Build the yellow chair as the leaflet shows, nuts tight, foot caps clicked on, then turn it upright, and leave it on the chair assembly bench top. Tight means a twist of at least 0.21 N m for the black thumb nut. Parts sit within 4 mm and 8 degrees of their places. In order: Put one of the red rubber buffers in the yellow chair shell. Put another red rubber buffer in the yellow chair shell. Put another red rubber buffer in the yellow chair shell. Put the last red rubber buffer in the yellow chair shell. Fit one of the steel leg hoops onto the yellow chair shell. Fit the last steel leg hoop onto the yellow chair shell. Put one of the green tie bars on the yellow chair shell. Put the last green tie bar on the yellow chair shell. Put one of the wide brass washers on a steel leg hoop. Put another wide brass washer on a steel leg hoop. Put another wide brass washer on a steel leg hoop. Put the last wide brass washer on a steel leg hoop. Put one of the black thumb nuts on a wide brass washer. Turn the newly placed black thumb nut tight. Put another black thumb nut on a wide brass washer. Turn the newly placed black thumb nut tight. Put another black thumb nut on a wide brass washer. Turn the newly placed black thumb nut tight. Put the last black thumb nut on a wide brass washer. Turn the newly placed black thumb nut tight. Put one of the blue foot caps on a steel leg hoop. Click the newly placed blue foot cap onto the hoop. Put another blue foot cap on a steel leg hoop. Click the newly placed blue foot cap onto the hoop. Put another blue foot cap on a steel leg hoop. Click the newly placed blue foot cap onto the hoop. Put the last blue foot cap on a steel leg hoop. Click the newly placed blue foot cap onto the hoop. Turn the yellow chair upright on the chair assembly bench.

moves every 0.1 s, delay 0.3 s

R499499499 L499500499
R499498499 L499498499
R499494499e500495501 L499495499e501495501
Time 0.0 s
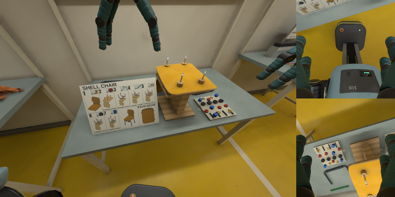C544 R585529295500600500400500510112t519434631i519566631m481566631r481434631e602500225 L489516318500600500600500490112t519566631i519434631m481434631r481566631e433497280

R499488499e500489501 L499489499e500489500
R499482499e500481500 L499482498e499482500
R499476498e500476500 L498475498e500476500
R499470498e498472501 L498469498e502473500
R499465499e497470502 L499465499e505471499
R498466499e498470502 L499467499e504471500
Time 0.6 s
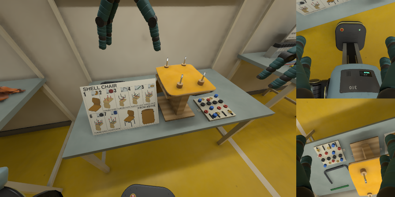C544 R585529295500600500400500510112t519434631i519566631m481566631r481434631e602499225 L489516318500600500600500490112t519566631i519434631m481434631r481566631e433497280

R498469499e499470502 L499469499e502472501
R499471499e500471501 L499471499e500472501
R499471499e500471501 L499471499e500472501
R499470499e500471501 L499471499e501471500
R499469499e499470501 L499470499e501471500
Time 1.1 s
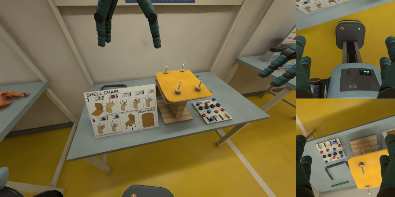C544 R585528295500600500400500510112t519434631i519566631m481566631r481434631e602500226 L489514318500600500600500490112t519566631i519434631m481434631r481566631e434497280

R499471499e500471501 L499471499e500472501
R499470499e500471501 L498471499e500472501
R499471499e500471501 L498471499e500471500
R498470499e499470501 L498470499e501471500
R498470498e499470500 L499470498e501471500
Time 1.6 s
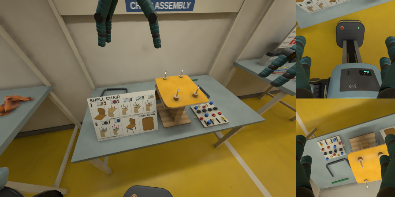C544 R585528295500600500400500510112t519434631i519566631m481566631r481434631e602500226 L489514318500600500600500490112t519566631i519434631m481434631r481566631e434497280

R498470498e500471500 L499471498e500472501
R499471498e500471501 L499472498e499472502
R499470499e500471501 L499471499e500471501
R499470499e500470501 L499470499e501471500
R499471499e500471501 L499470499e500471501
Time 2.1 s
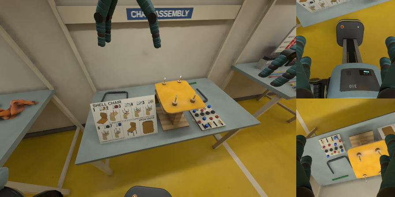C544 R585528295500600500400500510112t519434631i519566631m481566631r481434631e602498225 L489514318500600500600500490112t519566631i519434631m481434631r481566631e434496280

R499471499e500471501 L498471499e499471501
R499474499e501472500 L498474499e497472501
R499478499e502474500 L498479499e496474501
R498485499e502481500 L499485498e497481501
hold
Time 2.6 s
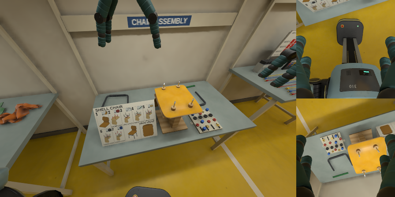C544 R585528295500600500400500510112t519434631i519566631m481566631r481434631e602498225 L489514318500600500600500490112t519566631i519434631m481434631r481566631e434496280

L499496498
hold
R499498498
hold
hold
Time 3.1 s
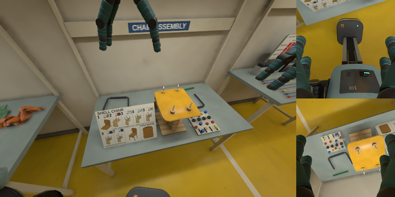C544 R585530295500600500400500510112t519434631i519566631m481566631r481434631e602500225 L489516318500600500600500490112t519566631i519434631m481434631r481566631e433497280

hold
B502498501
B506491505
B513482511
B520473517
B526466521
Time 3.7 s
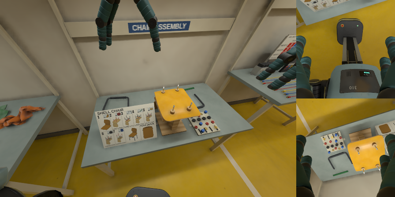C543 R585529295500600500400500510112t519434631i519566631m481566631r481434631e603500225 L489516318500600500600500490112t519566631i519434631m481434631r481566631e433498281

B531458525
B536453528
B540448532
B542446533
B543444535
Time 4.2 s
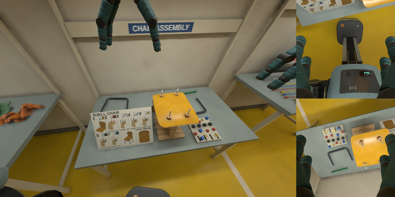C543 R585529296500600500400500510112t519434631i519566631m481566631r481434631e603500226 L489516319500600500600500490112t519566631i519434631m481434631r481566631e434498281

B543444534
B542445533
B540449531
L497499498 B536453529
B531459525
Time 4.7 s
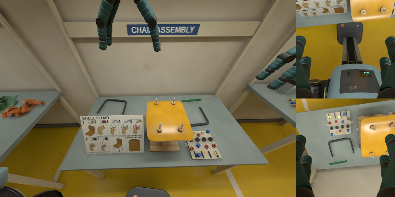C544 R585530295500600500400500510112t519434631i519566631m481566631r481434631e599500222 L489516318500600500600500490112t519566631i519434631m481434631r481566631e431498279

B526466521
B520474516
B513482511
B506491505
hold
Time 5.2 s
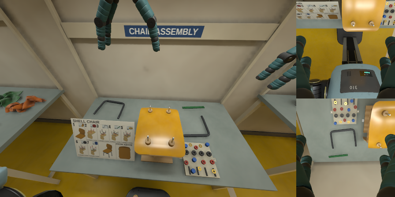C544 R584530295500600500400500510112t519434631i519566631m481566631r481434631e600500223 L488516318500600500600500490112t519566631i519434631m481434631r481566631e430497279

hold
hold
hold
hold
hold
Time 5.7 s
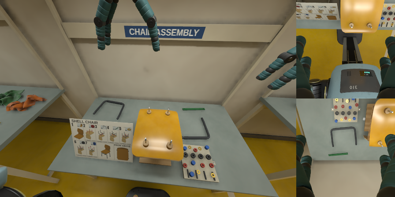C543 R585529295500600500400500510112t519434631i519566631m481566631r481434631e602500225 L488515318500600500600500490112t519566631i519434631m481434631r481566631e433497280

hold
hold
hold
hold
hold
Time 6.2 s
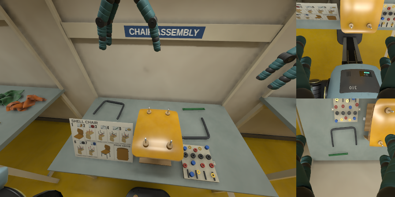C544 R585530295500600500400500510112t519434631i519566631m481566631r481434631e602500225 L489516318500600500600500490112t519566631i519434631m481434631r481566631e433497280

hold
hold
R502499497
R508499494502500501500e503503494
R517499491503499503500e507507487
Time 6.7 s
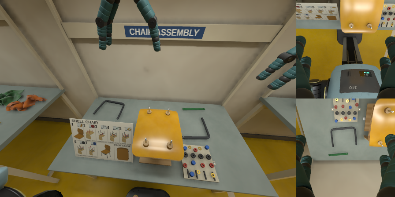C544 R585530295500600500400500510112t519434631i519566631m481566631r481434631e602500225 L489516318500600500600500490112t519566631i519434631m481434631r481566631e433497280

R526501488505499505500e510512481
R534504484506497507500e514517476
R540508480507496509500e517523471
R544513478508493511500e520530469
R544520478509490513500e522537469
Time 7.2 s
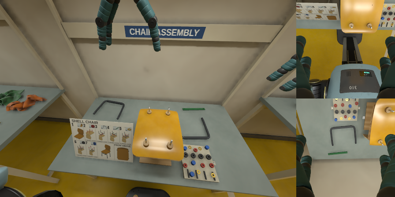C544 R591530293496600503400496509112t519434631i519566631m481566631r481434631e604502222 L489516318500600500600500490112t519566631i519434631m481434631r481566631e433497280

R541529480511486514500e523544472
R535537484512482515500e523550477
R525544490513478515500e523555485
R513548499514473514500e523557495
R500550509515468513500e522557506
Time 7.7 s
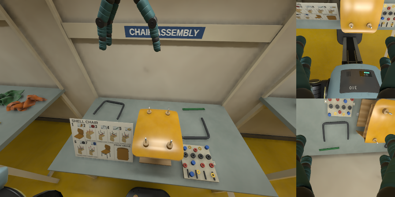C544 R606535286480597513402480498112t519434631i519566631m481566631r481434631e612515210 L489516318500600500600500490112t519566631i519434631m481434631r481566631e433498281

R487548518516463511500e520553517
R475544524517460508500e518549528
R465538528517458505500e515541534
R459531530517458502500e512531540
R455524529517458499500e509521543
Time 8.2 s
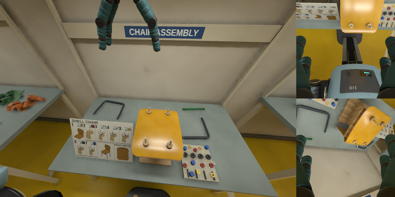C543 R610556287452586519419466453112t519434631i519566631m481566631r481434631e621537207 L488516319500600500600500490112t519566631i519434631m481434631r481566631e433498281

R455518527516459496500
R457512523515461494500
R462508519514465493500e500500537
R467506514512469492500e499491530 Le499498501
R473504510510474492500e497487524
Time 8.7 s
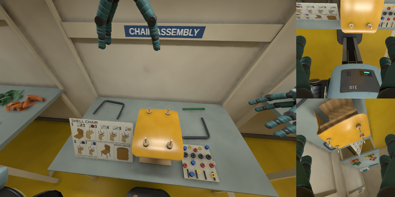C544 R594566299443582507460481410112t519434631i519566631m481566631r481434631e625549221 L488515318500600500600500490112t519566631i519434631m481434631r481566631e433497280

R479502507509478492500e497486519
R485500505507482493500e497486515
R490500503505488495500
R494500501503493497500
hold
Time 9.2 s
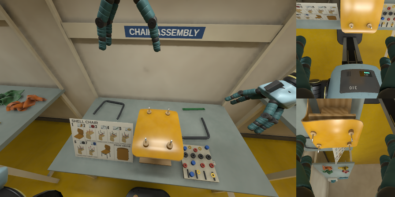C544 R584569304451587499497497400112t519434631i519566631m481566631r481434631e625547233 L488516318500600500600500490112t519566631i519434631m481434631r481566631e433497280

hold
hold
hold
hold
R498499499
R497498498
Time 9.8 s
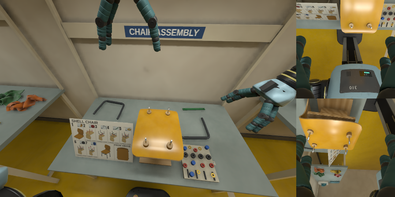C544 R582570305454589497506500400112t519434631i519566631m481566631r481434631e625545236 L489516318500600500600500490112t519566631i519434631m481434631r481566631e433497280

hold
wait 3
R499508499503497496500t500505500i500495500m500495500r500505500 L492507499499496498500t500495500i500505500m500505500r500495500
R499519498507494492500t500511500i500489500m500489500r500511500 L484515499497491496500t500489500i500511500m500511500r500489500
R499535498512489486500t500512500i500488500m500489500r500512500 L472528499495484494500t500488500i500512500m500512500r500488500
R498548497517484481500t500511500i500489500m500489500r500511500 L462538500493479491500t500489500i500511500m500511500r500489500
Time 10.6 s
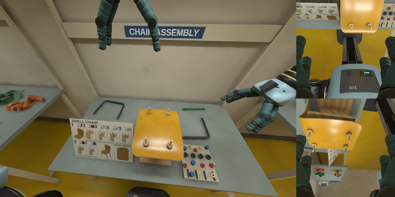C544 R582569305454589497506500400112t519434631i519566631m481566631r481434631e625545236 L489516318500600500600500490112t519566631i519434631m481434631r481566631e433497280

R499559497519480478500t500511500i500489500m500489500r500511500 L455546500492474490500t500489500i500511500m500511500r500489500
R499565497520477476500t500509500i500490500m500489500r500510500 L451551500490471489500t500489500i500511500m500511500r500489500e436528492
R500567497518474476500t500506500i500489500m500490500r500511500 L450553499490470490500t500489500i500511500m500511500r500489500
R501568497516472477500i500498500m500498500r500502500 L451554499489469490500t500490500i500511500m500511500r500489500
R501569497514469479500t500508500i500489500m500489500r500511500 L451553499489469491500t500496500i500504500m500504500r500496500
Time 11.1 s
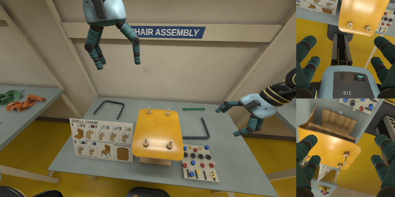C544 R582586304474596508525515404080t519453631i519549632m481549632r481451632e626548232 L477529319511599494598491515080t519547631i519451631m481451631r481549631e417502281

R501569497512468480500t500518497i500475496m500474496r500525496 L451554500488468492500t500497500i500504500m500504500r500496500
R501570497510466480500t500499499i500501499m500501499r500499499 L450554500488468493500t500497500i500504500m500504500r500496500
R501569497508465481500t500492500 L451554499488467494500t500492499i500512499m500512499r500488499e460543475
R502568497507464481500i500514501 L451554499488467495500t500497499i500504499m500504499r500496499e465542473
R502564497506465483500m500507500r500493500 L452554499487467496500t500502500i500499500m500499500r500501500e470544473
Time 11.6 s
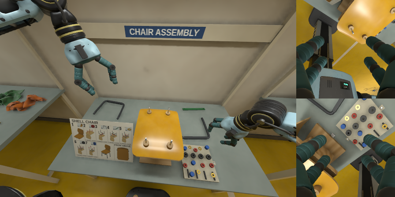C544 R584614304497598522565518426045t519468630i519529631m481529631r481471631e626552228 L458550319528595487581484557059t519537631i519461631m481461631r481539631e393517275

R502554497505469486500i500503500 L453552499488468497500e475546475
R501542497503476489500 L455549499488469498500
R502526498502485493500 L462542498490474499500
L471532498492480500500
L482520498495488500500
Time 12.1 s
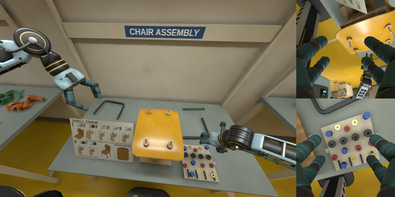C544 R585637304507595530592505461069t519457631i519543631m481543631r481458631e626555233 L441569320540591486550491586053t519535631i519466631m481466631r481535631e379535264

hold
hold
R500500499 L500500500500499501500
R500500499
hold
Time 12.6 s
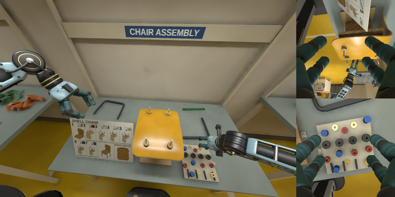C544 R585643304509594533597500474070t519457631i519543631m481543631r481457631e626557235 L430582320544589488526500597055t519536631i519465631m481465631r481536631e374545258

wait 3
R502500499 L500499498
hold
hold
L500499498
hold
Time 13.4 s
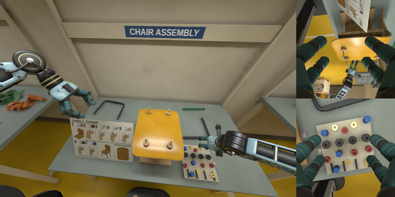C544 R585644304509594533597500474070t519457631i519543631m481543631r481457631e626557235 L430582320544589488525500597055t519536631i519465631m481465631r481536631e374545258

hold
R501507503500499500500t500503500i500495500m500495500r500505500
R501516507500497500500t500512500i500483499m500483499r500517499
R501530512499495500500t500511500i500490500m500490500r500511500
R502541517499493500500t500506499i500492499m500492499r500509499
R502551520499492500500t500516497i500478495m500478495r500522495
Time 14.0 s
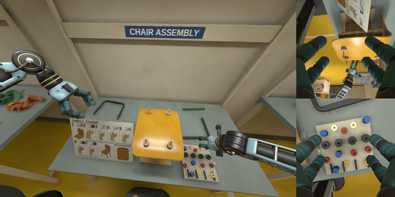C544 R586645304509594533597500474066t519459631i519541631m481541631r481459631e626557235 L430582320544589488525500597055t519536631i519465631m481465631r481536631e374545258

R502556522499492500500t500505500i500495500m500495500r500504500
R502557520499492501500t500504501i500498501m500498501r500501501
R502555518499493501500t500502501i500497501m500498501r500503501e480522538
R502546514500494501500t500507499i500490498m500490498r500511498e481519532
R501535511500496500500t500501500i500498500m500498500r500502500e484515524
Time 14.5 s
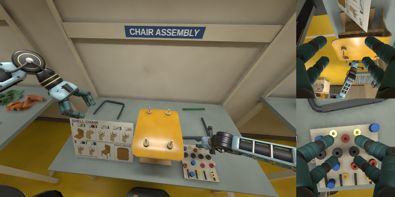C544 R586663312506595531599499483030t519475630i519522629m481522629r481478629e623561248 L430582320544589488525500597055t519536631i519465631m481465631r481536631e374545258

R501521507500497500500t500498501i500505501m500505501r500494501
Rr500492502
Ri500505501
Rt500499500
hold
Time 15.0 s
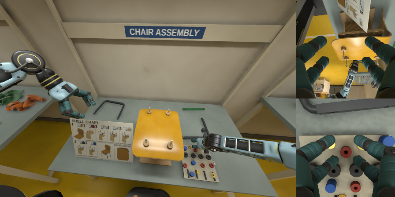C544 R587678317503595530599500490028t519477631i519521630m481521630r481479630e616568259 L430582320544589488525500597055t519536631i519465631m481465631r481536631e374545257

hold
R500508499
R500516498
R500522498
R500522499
R500520499
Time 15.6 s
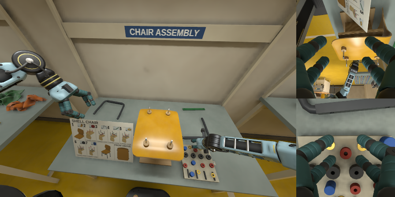C544 R587679317503595530600500490032t519475631i519524631m481524631r481476631e616569260 L430582320544589488525500597055t519536631i519465631m481465631r481536631e374545257

R500517499
R500513499
R500510499
hold
hold
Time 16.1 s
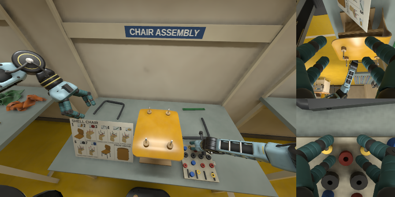C544 R587688317503595530600500491032t519475631i519524631m481524631r481476631e612574263 L430582320544589488525500597055t519536631i519465631m481465631r481536631e374545257

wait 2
R501501499m500500501r500498501
R501499499t500505500i500495500m500496501r500504501
hold
Rt500505500i500495500m500495500r500505500
Rt500504500i500495500m500494500r500505500
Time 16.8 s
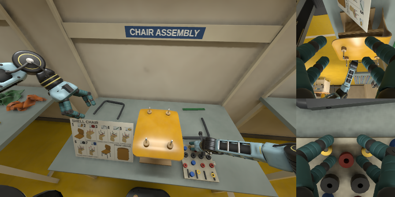C544 R587690317503595530600500490032t519475631i519524631m481525631r481477631e612576263 L430582320544589488525500597055t519536631i519465631m481465631r481536631e375545258

Rt500503499i500496499m500494498r500506498
Rt500506498i500492497m500490497r500510497
Ri500492497m500490496r500511496
hold
Ri500497499m500491497
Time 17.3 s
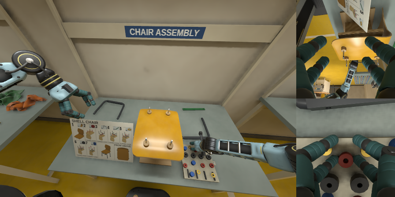C544 R587689317503595530600500490018t519482631i519517631m481520631r481481631e612575263 L430582320544589488525500597055t519536631i519465631m481465631r481536631e374545257

hold
hold
R500489498
R500477498r500509497e511490490
R499462498
R498452498
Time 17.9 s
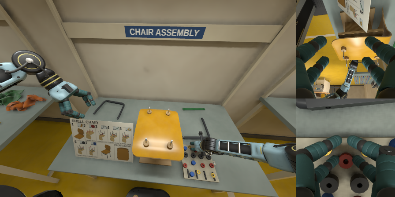C544 R587689317503595530600500490006t519487629i519510628m481518631r481482631e612575263 L430582320544589488525500597055t519536631i519465631m481465631r481536631e374545257

R495441497
R491434495
R488428493t500496502i500507503m500498500r500502500
R485426492m500498501
R483425491m500497500
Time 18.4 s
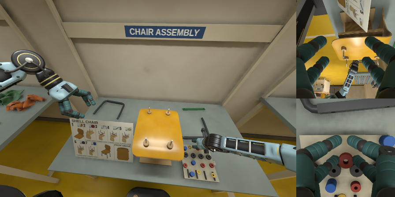C544 R586675317503595531600500490006t519487629i519510628m481518631r481482631e617568257 L430581320544589488525500597055t519536631i519465631m481465631r481536631e374545257

R481425491m500496500r500504500
R479425491m500495500
R477426492m500495499e505482489
R475426492m500494499r500505499e503482495
R474427491m500494498e500483500
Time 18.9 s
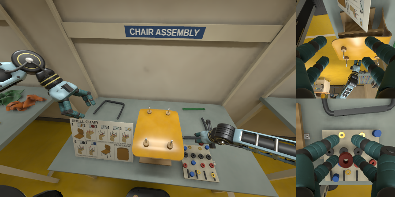C544 R581650314503595531600500490016t519484631i519516631m481519632r481481631e624558246 L430581320544589488525500597055t519536631i519465631m481465631r481536631e374545258

R470429490m500494498r500506498e498482507
R465432488m500494498r500507498
R456440485m500494498
R447450482m500493497r500507497
R438466479r500508497
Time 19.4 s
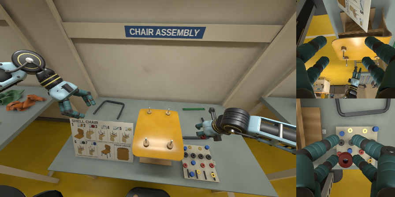C544 R572620311503595531600500490017t519483631i519517631m481518632r481481632e625552243 L430581320544589488525500597055t519536631i519465631m481465631r481536631e374545258

R432480477
R430493476m500492497r500508497
R431501476r500508497e453483563
R441505479r500509497
R454505482
